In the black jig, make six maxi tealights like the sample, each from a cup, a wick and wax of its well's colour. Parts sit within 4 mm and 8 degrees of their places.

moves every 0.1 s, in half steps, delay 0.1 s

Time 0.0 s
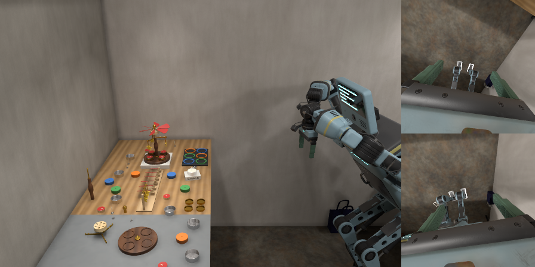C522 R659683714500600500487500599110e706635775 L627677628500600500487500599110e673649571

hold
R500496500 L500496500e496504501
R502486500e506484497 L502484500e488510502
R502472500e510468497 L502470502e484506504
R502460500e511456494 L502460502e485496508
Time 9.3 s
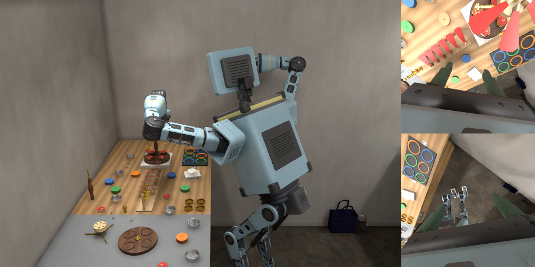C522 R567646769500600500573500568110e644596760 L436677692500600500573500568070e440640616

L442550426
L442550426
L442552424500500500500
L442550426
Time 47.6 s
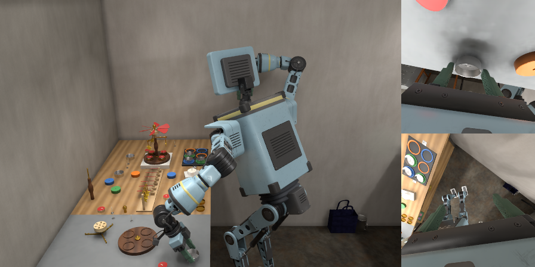C522 R567646769500600500573500568110e644596760 L485736518550587498504500600062e516647547

hold
L500498500500500500497
hold
L500500500500500500497
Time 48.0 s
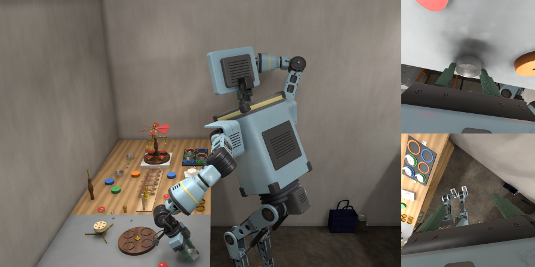C522 R567646769500600500573500568110e644596760 L485736518550587498504500600057e516647547

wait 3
L500500500500500500497
hold
hold
L500488500
L500470500
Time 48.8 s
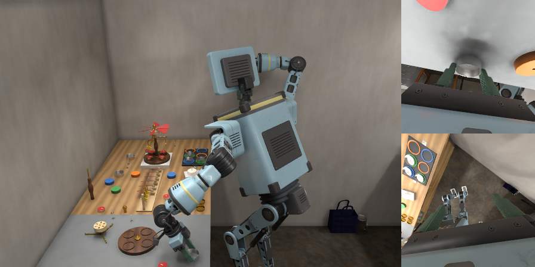C522 R567646769500600500573500568110e644596760 L485735518550587498504500600055e517646547

L495442507
L489422518
L476418538500502500500
L464424556e502460512
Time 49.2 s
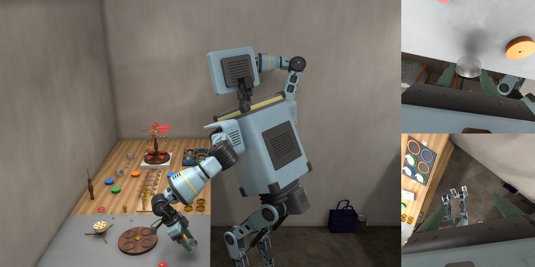C522 R567646769500600500573500568110e644596760 L482720522550587497505501600055e519637549

L454438570500504500500e491470509
L452448580502506500500e483474509
L455458586502508500500e479476509
L460464593500510500500e477480510
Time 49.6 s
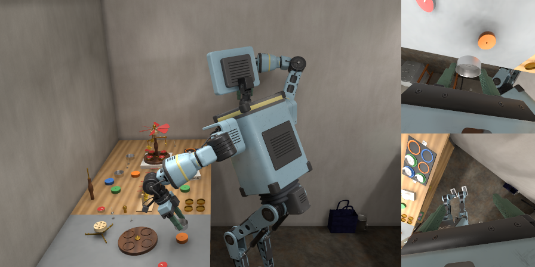C522 R567646769500600500573500568110e644596760 L472708539549587495510500600055e516631551

L468468596500512498500e477484508
L473474599502510500500
L479480602502510500500
L484484604500512500500
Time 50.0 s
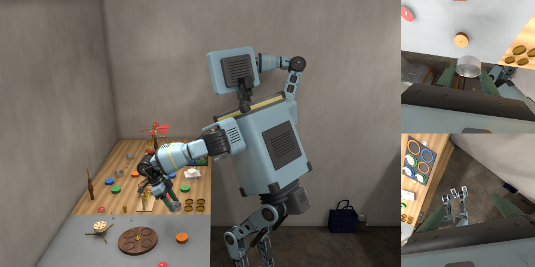C522 R567646769500600500573500568110e644596760 L466702561549587490518501598055e510627553

L490486605500510500500
L494490606502510500500e460508506
L496494606502510500500e454514505
L498496608502510500500e445514509
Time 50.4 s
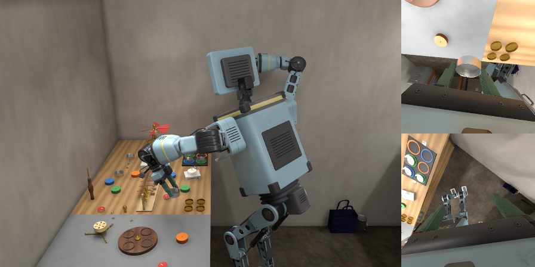C522 R567646769501600500573500568110e644596760 L464699584548587486527501596055e501628554

L503498609502512500500e437516514
L507500608502512500500e430522517
L508502606502510500500e422530522
L510504606500510500500e413540530
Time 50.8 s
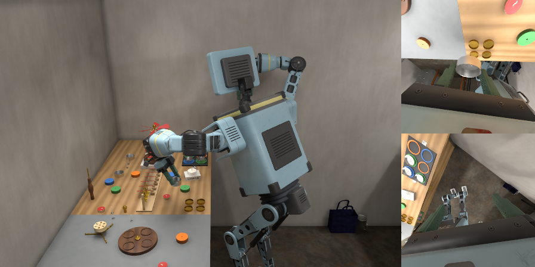C522 R567646769500600500573500568110e644596760 L465699607547587482535500594055e486633558

L511508608500510500500e406554537
L512508607502510500500
L514508607502512500500
L518510606500512500500
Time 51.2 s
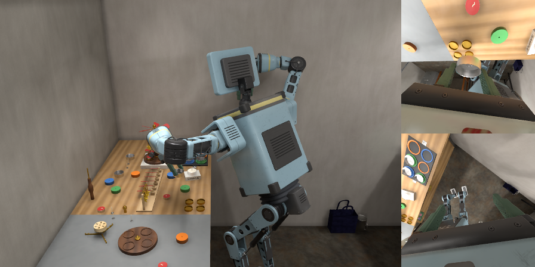C522 R567646769500600500573500568110e644596760 L468700631545587478543501590055e464647569

L518512604500510500500
L520512606502510500500
L520512606502510500500e436596625
L522514606500512498500e448568625
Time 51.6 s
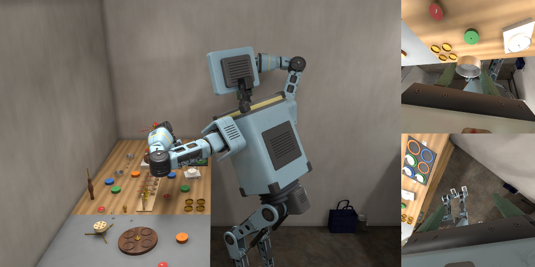C522 R567646769501600500573500568110e644596760 L472703654543587475550500586055e446671592

L524516606500512500500e459534626
L526516605500512500500e468510620
L524516604502510500500e477492615
L526516601502510500500e485480610
